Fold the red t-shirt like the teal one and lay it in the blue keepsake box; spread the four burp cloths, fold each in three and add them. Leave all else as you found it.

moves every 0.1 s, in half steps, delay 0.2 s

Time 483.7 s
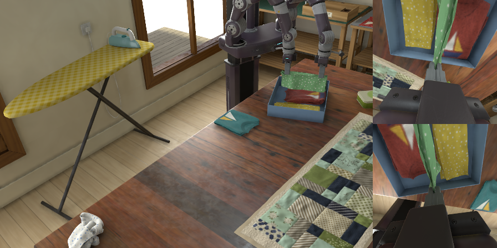C534 R624758737500600500464500407003e595639756 L668757720500600501536500593004e655650766

R490554507 L494554505
R491548504 L493546503497500499500
R491542500 L493540503
R491536495 L494532496
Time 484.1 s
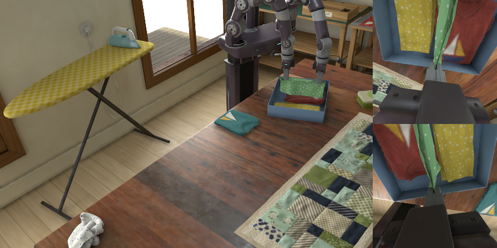C534 R622770738500600500464500407003e601648752 L667769721499600501536499593004e655658762

R491530491 L493528490
R491526484 L493524484
R489524481 L491522480
R490524478 L490524478
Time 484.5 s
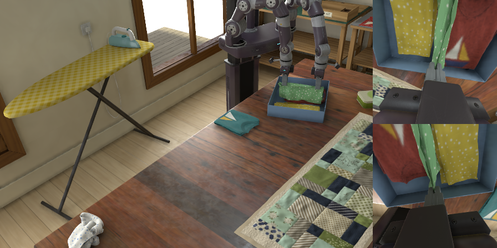C534 R621778737500600500464500407003e603654748 L665777720500600500536500593004e655664758

R489526474 L489526476
R486526473 L489526474
R485526472 L488524473
R485524472 L488524473
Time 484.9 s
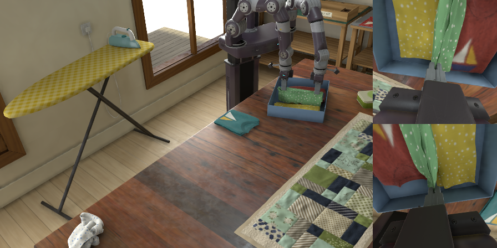C534 R619783732500600501464501407003e603659743 L664782714500600500536500593004e654671755

R485524472 L487524471
R488524473 L488524473
R489524474498500501500 L489522476
R487522475 L489520476
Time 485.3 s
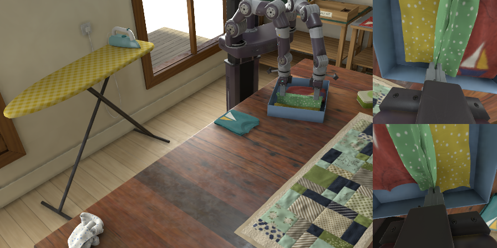C534 R617789726500600501464501407003e602664737 L661788708500600500536500593004e652678751

R489520474 L489520476
R488520477 L489520476
R489518476 L489520476
R489518476 L490520478
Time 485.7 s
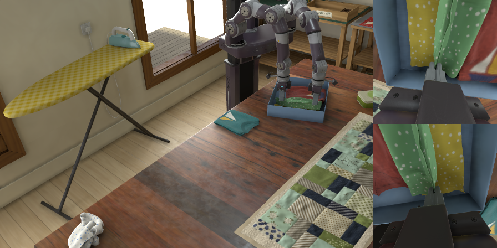C534 R614794720500600500464500407003e601669733 L659792703500600500536500593004e651685749

R489518476 L490518478
R489516481 L491516480
R491514484 L493516484
R492514488 L494514487
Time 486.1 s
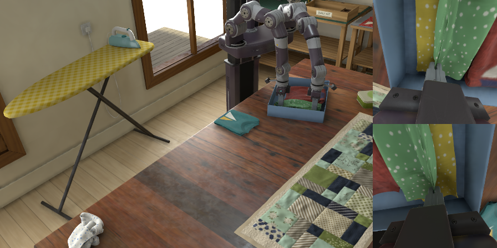C534 R612798715500600500464500407003e599673729 L657797697500600500536500593004e649693747

R496512491 L497512493
R498510495 L498510496
R497508499 L499508498
R498504501
